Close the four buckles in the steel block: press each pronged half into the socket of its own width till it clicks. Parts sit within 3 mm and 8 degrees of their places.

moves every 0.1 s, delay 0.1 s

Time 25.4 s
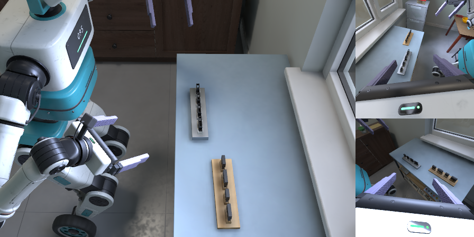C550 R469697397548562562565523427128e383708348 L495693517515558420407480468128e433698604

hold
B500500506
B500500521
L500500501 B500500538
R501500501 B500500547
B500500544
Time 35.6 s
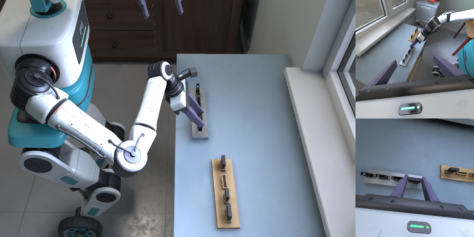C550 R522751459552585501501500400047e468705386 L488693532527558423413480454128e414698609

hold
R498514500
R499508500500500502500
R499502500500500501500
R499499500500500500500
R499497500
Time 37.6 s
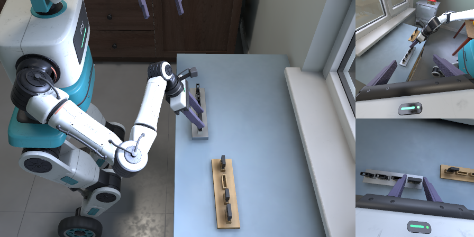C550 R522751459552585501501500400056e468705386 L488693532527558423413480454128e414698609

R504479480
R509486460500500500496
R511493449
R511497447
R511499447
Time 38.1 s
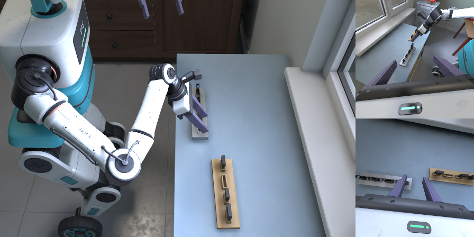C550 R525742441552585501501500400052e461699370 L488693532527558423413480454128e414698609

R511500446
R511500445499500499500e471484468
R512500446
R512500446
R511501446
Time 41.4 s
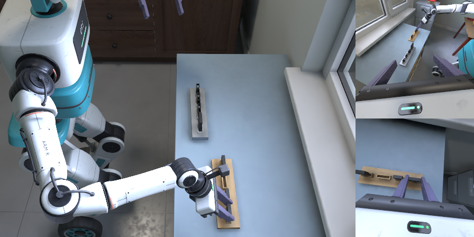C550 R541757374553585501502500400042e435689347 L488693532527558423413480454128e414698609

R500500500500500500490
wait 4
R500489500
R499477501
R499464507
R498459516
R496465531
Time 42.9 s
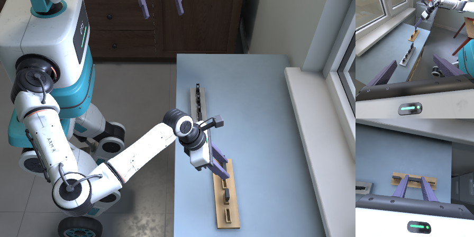C550 R536736404553585501502500400042e445689352 L488693532527558423413480454128e414698609

R493500553
R493500554
R492501554e530507528
R492500553e529508531
R492500553e528509535
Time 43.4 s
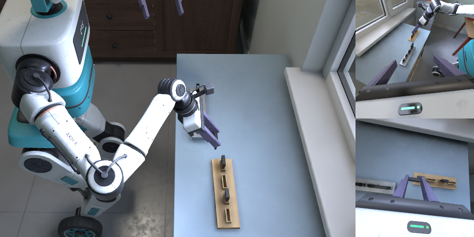C550 R531736433553585501502500400042e461694367 L488693532527558423413480454128e414698609

R492500553e527507538
R493500553
R492501554
R493500553
R493501551
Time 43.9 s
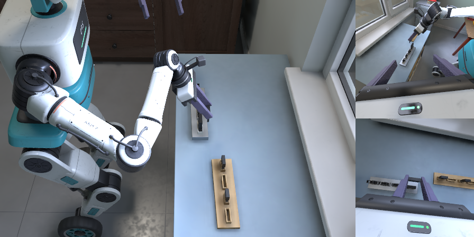C550 R527737462553585501502500400042e474698390 L488693532527558423413480454128e414698609

R494504542e514493535
R495507531e510490524
R498507516
R499507505
hold
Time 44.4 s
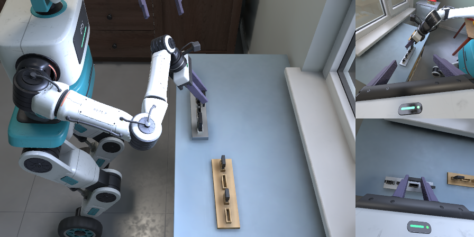C550 R525739476553585501502500400042e478695402 L488693532527558423413480454128e414698609

hold
hold
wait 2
R496502499
R492505498
R492507498
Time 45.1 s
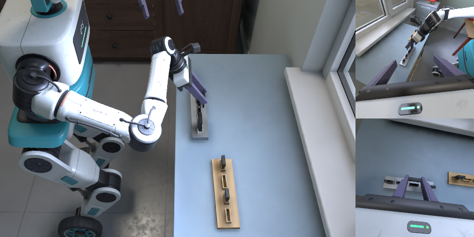C550 R524740475553585501502500400042e477696401 L488693532527558423413480454128e414698609

R494508498
R497510499
R499512500
R500514500
R500515500
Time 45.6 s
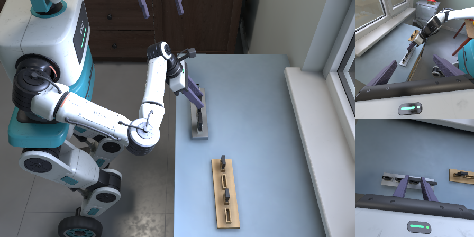C550 R521746475553585501502500400042e476700400 L488693532527558423413480454128e414698609

R500513500
R500511500
R500507500
hold
hold
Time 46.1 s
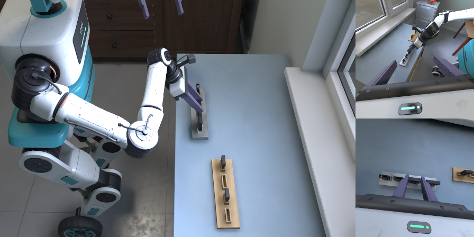C550 R521750475554584501502500400042e475702400 L488693532527558423413480454128e414698609

R499508500500500502500
R499511500500500503500
R499514500
R498516500499500503500
R499516500
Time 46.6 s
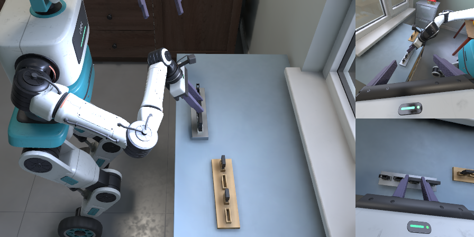C550 R521751475553585501502500400042e475702400 L487693532527558423413480454128e414698609

R499515500
R499509499500500502500
R499502499500500501500
R500499500
R500497500500500500500
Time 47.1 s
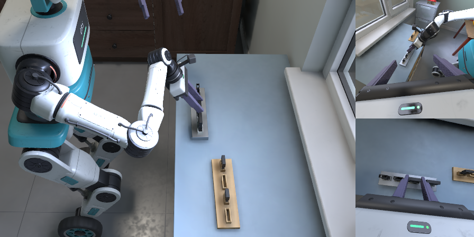C550 R521751475553585501502500400042e475702400 L488693532527558423413480454128e414698609

R500500500500500500500
R500504500
R499505500
hold
hold
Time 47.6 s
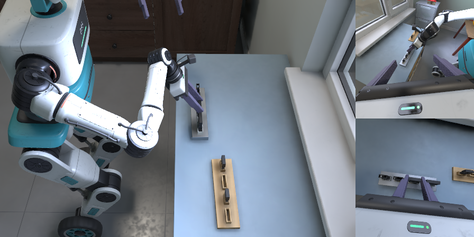C550 R521751475553585501501500400042e475702400 L488693532527558423413480454128e414698609

R500502500500500501510
R500500500500500500509
hold
hold
hold
hold
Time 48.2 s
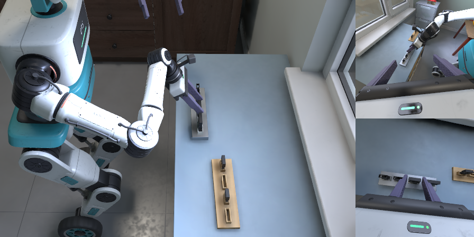C550 R521751475553585501501500400051e475702400 L488693532527558423413480454128e414698609

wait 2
R500489500
R501479497
R505479483
R511485465500500500495
R514492454
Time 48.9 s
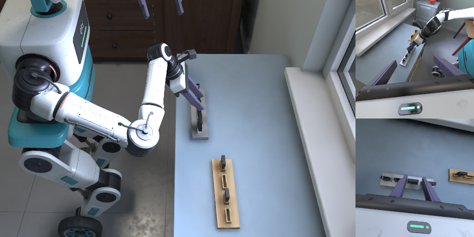C550 R523743470553585501502500400051e475698393 L488693532527558423413480454128e414698609

R516497451
R516500451
R515500450
R516500450
R516501450
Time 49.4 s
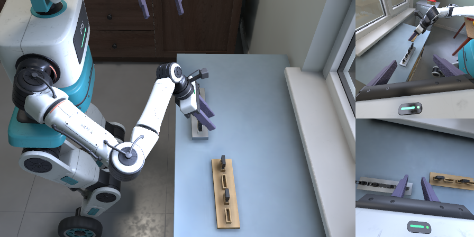C550 R532742443553585501502500400046e465694372 L488693532527558423413480454128e414698609

R516503450
R515506453
R510512465
R506516478e490499490
R503514490
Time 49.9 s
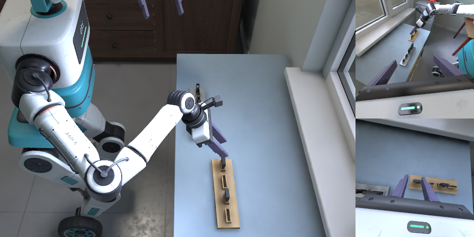C550 R539745421553585501502500400046e456692362 L488693532527558423413480454128e414698609

R501509497
hold
hold
hold
hold
hold
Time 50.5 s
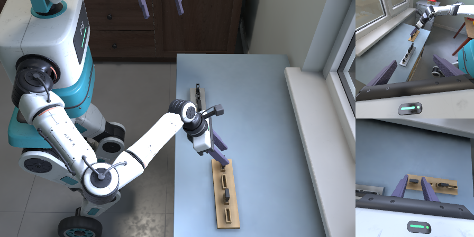C550 R540749418553585501502500400046e455693361 L488693532527558423413480454128e414698609

R500506501
R500511501
R500515500
R500515500
R500512500
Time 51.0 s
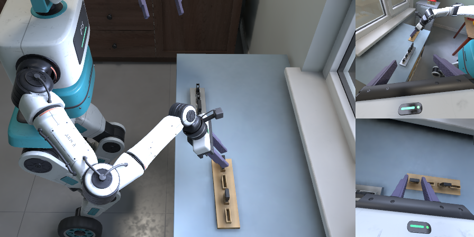C550 R540754419553585501502500400046e455694361 L488693532527558423413480454128e414698609

R499508500
R500504500
hold
hold
R500500500500499500460
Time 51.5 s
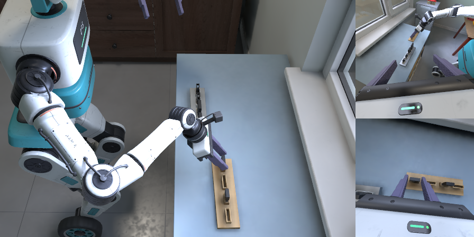C550 R540757419553585501502500400046e455696362 L488693532527558423413480454128e414698609

R500500500500499500460
R500500500500500500460
hold
R500500500500500500490
R500500500500500500490
R500500500500500500490
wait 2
R500490500
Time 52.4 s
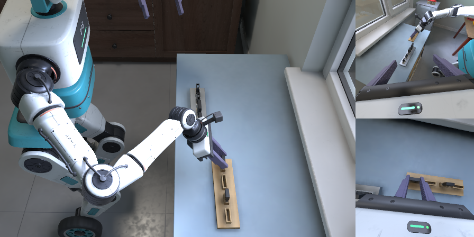C550 R540757419553585501502500400035e454696362 L488693532527558423413480454128e414698609

R500478501
R499467505
R497462512
R495465526
R492475539
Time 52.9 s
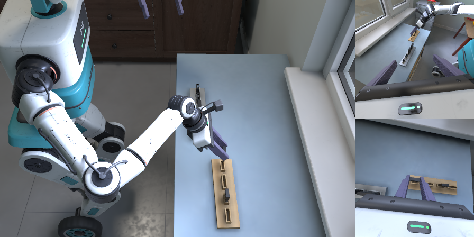C550 R539744421553585501502500400035e456692362 L488693532527558423413480454128e414698609

R491486546e525498527
R491494549e525500531
R491498550
R491500549
R490500549
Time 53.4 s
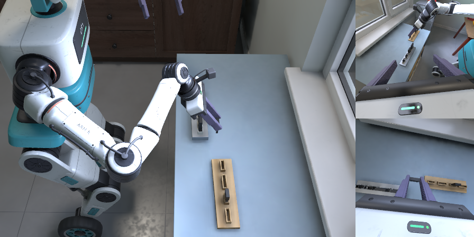C550 R533737448553585501502500400035e471692381 L488693532527558423413480454128e414698609

R490500550
R490500550
R490500550
R490500550
R491501548
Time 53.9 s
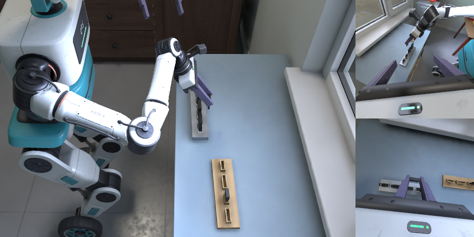C550 R528737475553585501502500400035e479694405 L488693532527558423413480454128e414698609

R492504539
R494507527
R497507514
R499507505
hold
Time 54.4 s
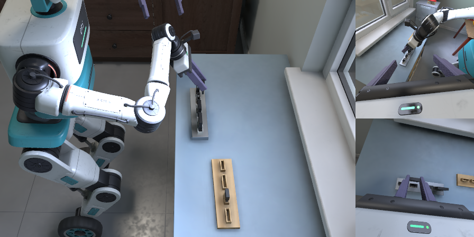C550 R524739491553585501502500400035e480695416 L488693532527558423413480454128e414698609

hold
hold
hold
hold
R496502498e501497497
R492505497e502494495
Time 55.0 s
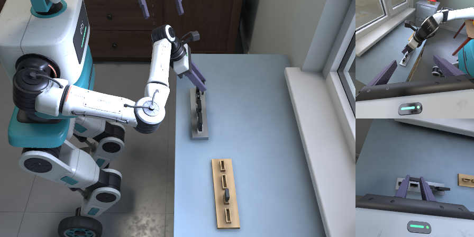C550 R524740491553585501502500400035e479695416 L488693532527558423413480454128e414698609

R492506497e501496495
R494507499500500501500e501497497
R497510499
R499512500
R500514500
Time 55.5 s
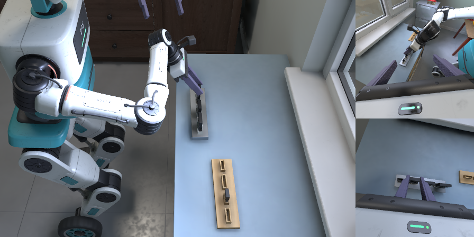C550 R521745489553585501502500400035e480694414 L488693532527558423413480454128e414698609

R500515500
R500514500
R500511500
R499507500
hold
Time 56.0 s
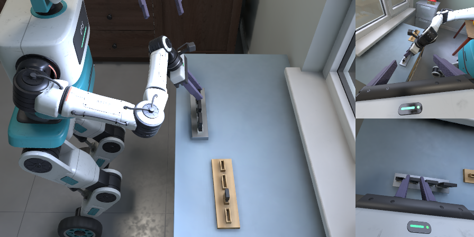C550 R521751490553585501502500400035e479697414 L488693532527558423413480454128e414698609

hold
R500508500500500502500
R499511500500500503500
R499514499500500503500
R498516499500500503500
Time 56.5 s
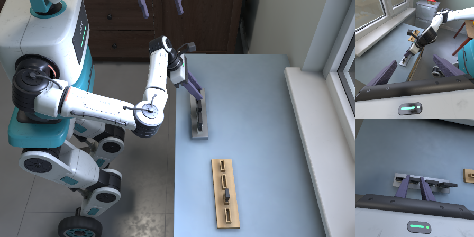C550 R521751490553585501502500400035e479697414 L488693532527558423413480454128e414698609

R499516499
R499515499
R499509499500500502500
R500502499500500501500
R500499499500500500500
R500497499
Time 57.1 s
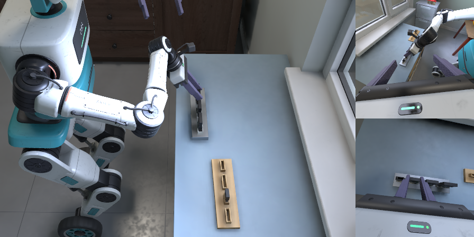C550 R521751490553585501502500400035e479697414 L488693532527558423413480454128e414698609

R500500500
R500504500500500501500
R500505500
hold
hold
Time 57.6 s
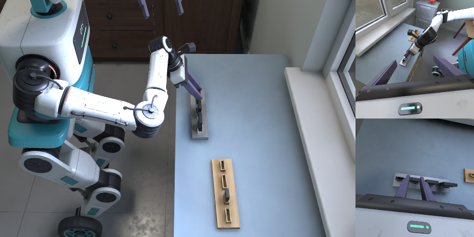C550 R521751490553585501502500400035e479697414 L488693532527558423413480454128e414698609

R500502500499500500510
R500500500499500500508
R500500500500500500500
hold
hold
hold
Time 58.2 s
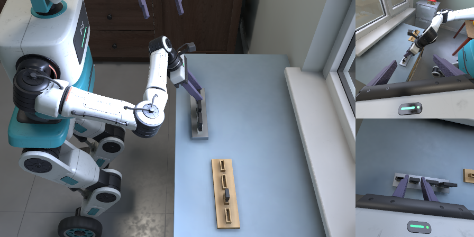C550 R521751490553585501502500400043e479697414 L488693532527558423413480454128e414698609

hold
R500490500
R500480497
R503479482
R507485465500500500497
R508492454
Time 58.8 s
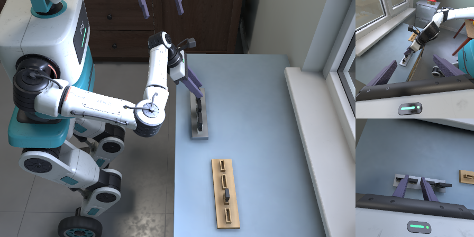C550 R522744484553585501502500400043e479693407 L488693532527558423413480454128e414698609

R508496451
R509499449
R509501449
R509501449
R509500449
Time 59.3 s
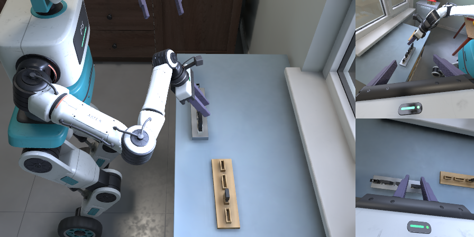C550 R527742460553585502502500400040e474692386 L488693532527558423413480454128e414698609

R509500449e477491461
R509500449e475490463
R509500449e473490465
R509500449500500499500
R509500449
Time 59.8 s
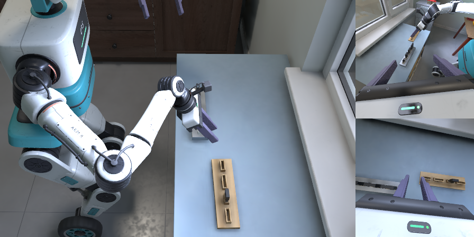C550 R532742429553585501502500400040e458687361 L488693532527558423413480454128e414698609

R509500449
R509500449
R509501449
R509503450
R508506452
